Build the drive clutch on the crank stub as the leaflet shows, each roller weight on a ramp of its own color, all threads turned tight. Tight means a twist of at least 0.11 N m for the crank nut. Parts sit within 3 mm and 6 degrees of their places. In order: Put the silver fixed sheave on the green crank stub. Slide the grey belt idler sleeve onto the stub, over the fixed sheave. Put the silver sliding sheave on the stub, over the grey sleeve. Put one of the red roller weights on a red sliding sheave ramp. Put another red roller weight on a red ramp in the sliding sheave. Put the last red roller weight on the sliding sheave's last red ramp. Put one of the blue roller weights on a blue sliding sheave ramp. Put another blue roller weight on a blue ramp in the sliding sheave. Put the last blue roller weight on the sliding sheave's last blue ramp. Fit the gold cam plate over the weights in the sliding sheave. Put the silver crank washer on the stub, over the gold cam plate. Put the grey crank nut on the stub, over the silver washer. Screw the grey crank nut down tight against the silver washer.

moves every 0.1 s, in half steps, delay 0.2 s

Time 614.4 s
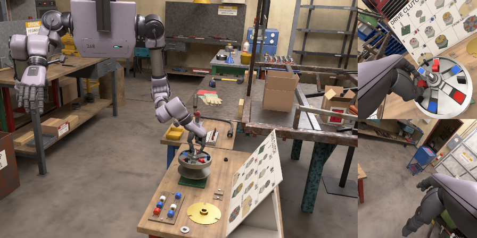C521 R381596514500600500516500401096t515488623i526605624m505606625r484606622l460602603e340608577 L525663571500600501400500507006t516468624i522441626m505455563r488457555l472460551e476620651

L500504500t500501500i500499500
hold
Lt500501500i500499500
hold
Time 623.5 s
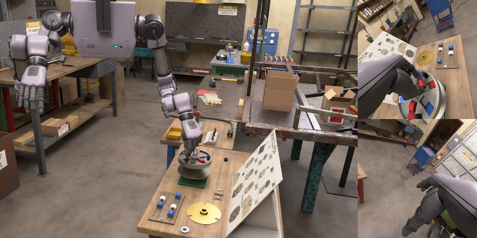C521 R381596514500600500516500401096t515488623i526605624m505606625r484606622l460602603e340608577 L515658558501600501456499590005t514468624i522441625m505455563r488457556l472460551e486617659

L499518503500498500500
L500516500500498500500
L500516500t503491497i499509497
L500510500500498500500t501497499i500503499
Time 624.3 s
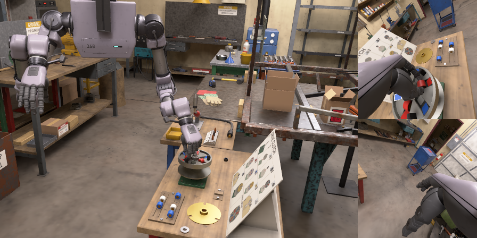C521 R381596514500600500516500401096t515488623i526605624m505606625r484606622l460602603e340608577 L515664559502600501454500589007t514469624i522440626m505455563r488457556l472460551e483618659

Lt500503500i500496500
hold
Li500495500
hold
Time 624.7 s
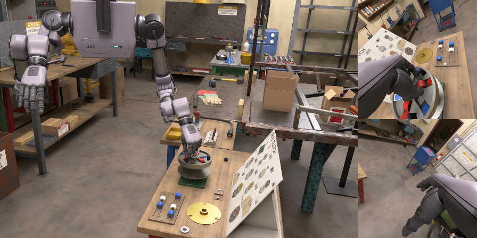C521 R381596514500600500516500401096t515488623i526605624m505606625r484606622l460602603e340608577 L515664559502600501454500589009t514471624i522439625m505455563r488457556l472460551e483618659

hold
hold
hold
L499484498t500501500i500496501
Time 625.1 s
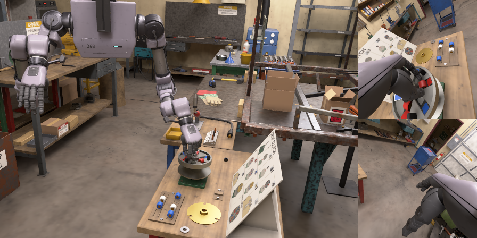C521 R381596514500600500516500401096t515488623i526605624m505606625r484606622l460602603e340608577 L515663559502600501454500589012t514473625i522436625m505455563r488457556l472460551e483618659

L499468498
L500450496500502500500
L498442489500506500500i500501500m500501502r500501502l500501502
L495448477500514500500t501500500i500502500m500501506r500501505l500501504
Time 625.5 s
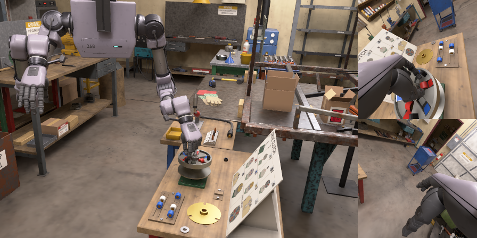C521 R381596514500600500516500401096t515488623i526605624m505606625r484606622l460602603e340608577 L515660558502600501454500589015t514473624i522433626m505455563r488457556l472460551e484618659

L492464460500524500500t501499500m500502507r500501506l500501504
L487492437501532502500m500501507r500501505l500501505
L482514419501538502500m500500505r500501505l500501504
L478536405498540501500r500501504l500501503
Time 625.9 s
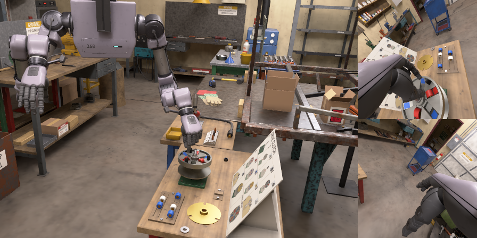C521 R381596514500600500516500401096t515488623i526605624m505606625r484606622l460602603e340608577 L514651554502600500462500593013t514473624i522434626m505457568r488458560l473461555e487618655

L476550402498540501500m500499502l500500502
L481560408498538501500l500500501
L481570417499538503500
L487582437500534500500
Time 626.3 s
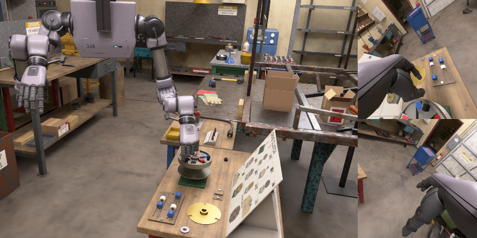C521 R381596514500600500516500401096t515488623i526605624m505606625r484606622l460602603e340608577 L510657536501600500489500599013t515473624i522434626m505457573r489460565l473462559e485620637

L491588459500526500500
L495580480500516500500
L499560494
L500532500
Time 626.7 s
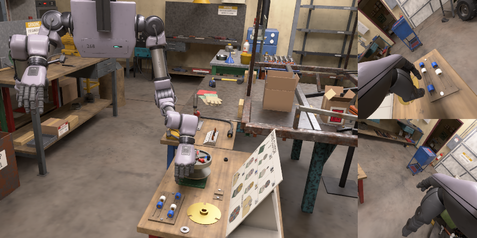C521 R381596514500600500516500401096t515488623i526605624m505606625r484606622l460602603e340608577 L507672522500600501513499599013t515473625i522434626m505456574r489460566l473462559e484618621

hold
hold
hold
hold
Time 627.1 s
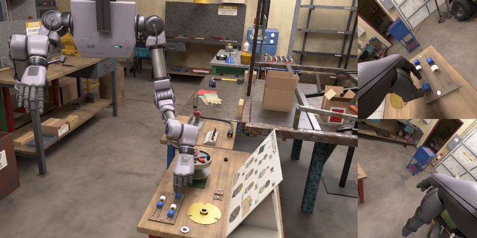C521 R381596514500600500516500401096t515488623i526605624m505606625r484606622l460602603e340608577 L506680521500600500516500599013t515473625i522434626m505456574r489460566l473462559e483618619

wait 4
L501516502
L503532501498502501500t501498500i500504500
L501536502t500495500i499507500
L502530499t500495500i499507500
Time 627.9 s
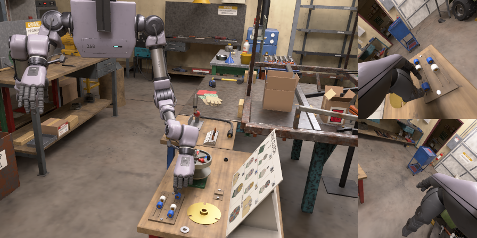C521 R381596514500600500516500401096t515488623i526605624m505606625r484606622l460602603e340608577 L506682522500600500516500599013t515473625i522434626m505456574r489460566l473462559e483618619

L500518500t500495500i499507499
Lt501498500i500504499
Lt501493498i499507497m500500499r500500499l500500499
Lt501488496i499511496m500500497r500500497l500500497
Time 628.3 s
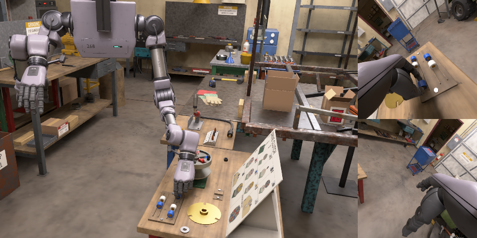C521 R381596514500600500516500401096t515488623i526605624m505606625r484606622l460602603e340608577 L507687521500600500516500599007t515470625i522440626m505456574r489460566l473462559e484617617

Lt501487496i499513495
Lm500500497r500500497l500500498
Lt502489497m500500497r500500497l500500498
Lm500500497l500500498
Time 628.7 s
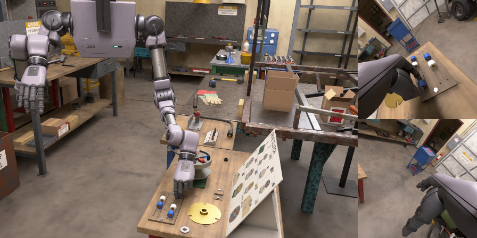C521 R381596514500600500516500401096t515488623i526605624m505606625r484606622l460602603e340608577 L507687521500600500516500599005t514468624i522441626m505456571r489460563l473462557e484617617

Lm500500497r500500497l500500498
hold
L500498500m500500497r500499497l500499498
L500488500
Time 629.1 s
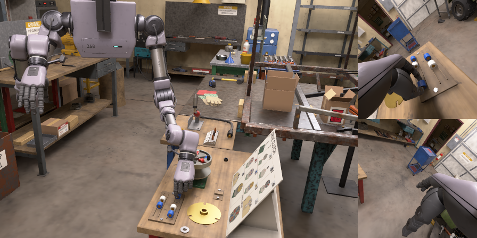C521 R381596514500600500516500401096t515488623i526605624m505606625r484606622l460602603e340608577 L507687521500600500516500599005t514468624i521441626m505456567r489460559l473462554e484617617

L500472500i499512496m500500497l500499498
L502446503m500499498r500499499
L506424510500496500500
L517410527500488500500t504488497m500499499r500499499l500499499
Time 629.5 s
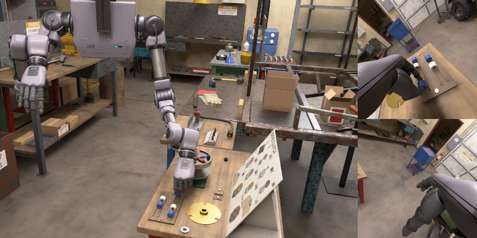C521 R381596514500600500516500401096t515488623i526605624m505606625r484606622l460602603e340608577 L507683522500600500516500599005t514468624i521441626m505456564r488459557l473461552e484618618

L526402545500480500500
L537406564500476500500
L544412574501474502500
L549422583503472501500
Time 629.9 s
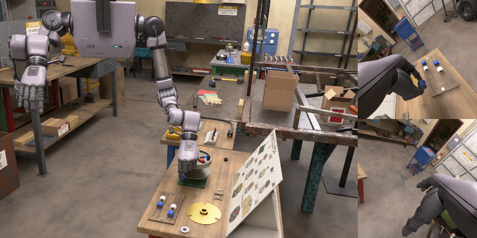C521 R381596514500600500516500401096t515488623i526605624m505606625r484606622l460602603e340608577 L510665528500600499507501600006t514468624i521441626m505455563r488458556l472460551e487619627

L550428584503470501500
L552432588501470502500
L553434585500470500500
L548446576500470500500
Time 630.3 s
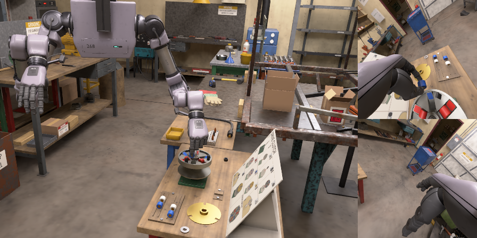C521 R381596514500600500516500401096t515488623i526605624m505606625r484606622l460602603e339608577 L520649545500600500486500599006t514468624i521441626m505455563r488458556l472460551e501614646

L537466564501472502500
L526496550501476502500
L522524538500478500500
L514562522500482500500
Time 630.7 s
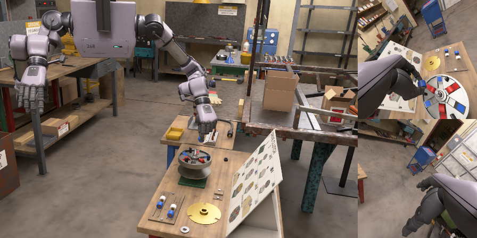C521 R381596514500600500516500401096t515488623i526605624m505606625r484606622l460602603e339608577 L530639560500600500467500594006t514468624i521441626m505455563r488458556l472460551e523596664

L508588514500486500500
L501582506500492500500
L499562503
L500532500
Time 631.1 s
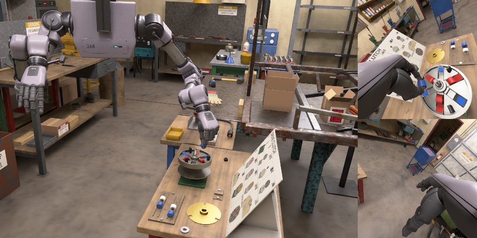C521 R381596514500600500516500401096t515488623i526605624m505606625r484606622l460602603e340608577 L532652564500600500456500590006t514468624i521441626m505455563r488458556l472460551e518598668

hold
hold
hold
hold
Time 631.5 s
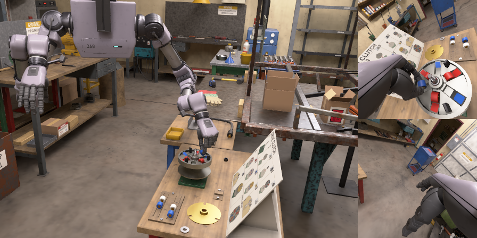C521 R381596514500600500516500401096t515488623i526605624m505606625r484606622l460602603e340608577 L532658565500600500455500589006t514468624i521441626m505455563r488458556l472460551e510604668

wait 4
L501510502
L501520502
L500522500
L500520500500498500500
L500518500
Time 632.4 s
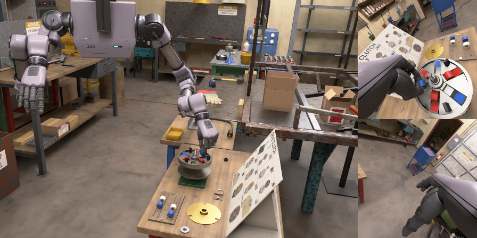C521 R381596514500600500516500401096t515488623i526605624m505606625r484606622l460602603e340608577 L532660565500600500455500589006t514468624i521441626m505455563r488458556l472460551e509605667

L500518500t503491498i499509497
L500510500t501497499i500503499
Lt500501500i500499500
hold
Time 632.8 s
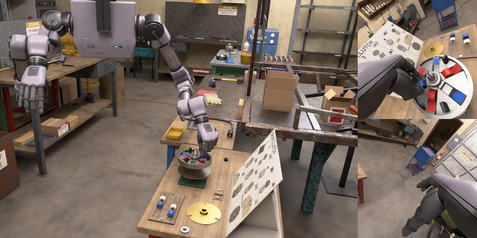C521 R381596514500600500516500401096t515488623i526605624m505606625r484606622l460602603e340608577 L532664565500600500454500589006t514468624i521441626m505455563r488458556l472460551e506607666

Li500499500
Lt500501500i500499500
Lt500503500i500496500
Lt500504500i500495500
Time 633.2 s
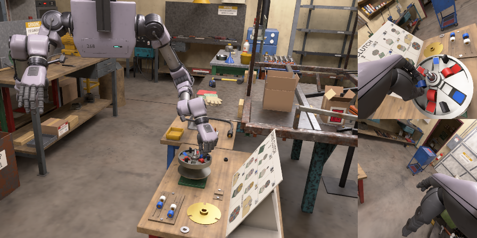C521 R381596514500600500516500401096t515488623i526605624m505606625r484606622l460602603e340608577 L532664565500600500454500589008t514470625i522440626m505455563r488458556l472460551e506607666

Lt500504500i500495500
Li500496500
hold
hold
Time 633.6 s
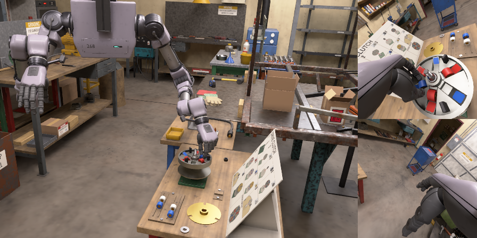C521 R381596514500600500516500401096t515488623i526605624m505606625r484606622l460602603e340608577 L532664565500600500454500589014t514474625i522436626m505455563r488458556l472460551e506607666

Lt501501499
Lt501497499i500502499m500502511r500502510l501502509
Lt501492498i499507498m500502510r500502509l501502507
Lt501488498i499510497m500500504r500501504l500501503
Lt501489498i499509498m500500497r500500497l500500498
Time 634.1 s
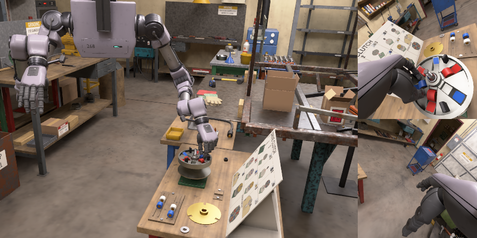C521 R381596514500600500516500401096t515488623i526605624m505606625r484606622l460602603e340608577 L532664565500600500454500589013t515473624i522435625m505457569r489459561l473462556e506607666

Lr500500497
Lm500500497r500500497l500500498
Lt501494499m500500497r500499497l500500498
Lt501496499i500503499m500500497l500499498
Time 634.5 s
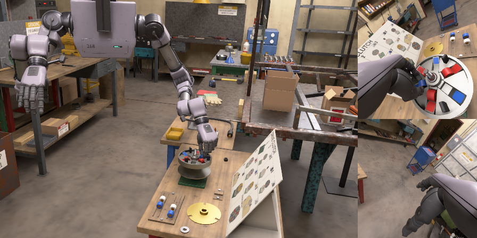C521 R381596514500600500516500401096t515488623i526605624m505606625r484606622l460602603e340608577 L532664565500600500454500589005t515468623i522440624m505457568r489460561l473462555e506607666

Lt501498500i500501500m500499498r500499498l500499498
Lt501499500r500499500l500499499
Lt500499500i500501500m500500501r500500501l500500501
Lt500499500i500501500l500501501
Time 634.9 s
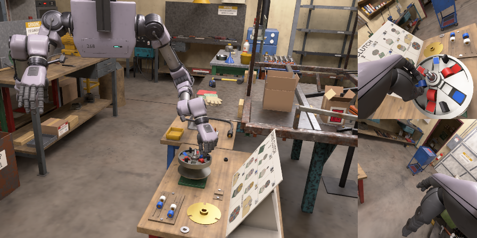C521 R381596514500600500516500401096t515488623i526605624m505606625r484606622l460602603e340608577 L532664565500600500454500589006t515469624i522439625m505456565r488458558l473461553e506607666

Lt500500499i500499500
hold
hold
hold
Lt500500501
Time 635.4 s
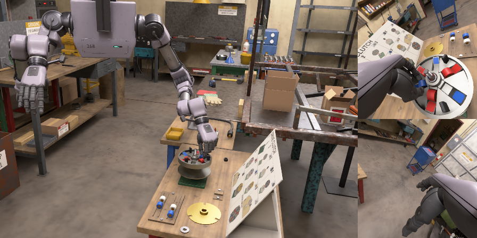C521 R381596514500600500516500401096t515488623i526605624m505606625r484606622l460602603e340608577 L532664565500600500454500589007t515469623i522438625m505456566r488458559l473462554e506607666

hold
hold
L500484500
L500466500
